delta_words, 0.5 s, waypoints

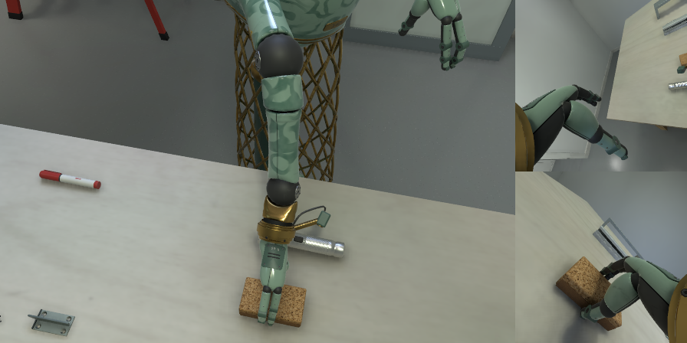R 24 754 278, -5 97 -23, -21 -24 -95, 64, tips 12 3 105, 18 80 107, 3 79 105. L 268 444 579, 0 100 0, -54 0 84, 81, tips 13 10 103, 18 -89 104, 3 -89 105. Camera 1675, 0 80 60, 100 0 0

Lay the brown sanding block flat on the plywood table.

R left 1 down 1 tipaway 0 open 13t500490499i500504499m500503500 L right 0 tipaway 0
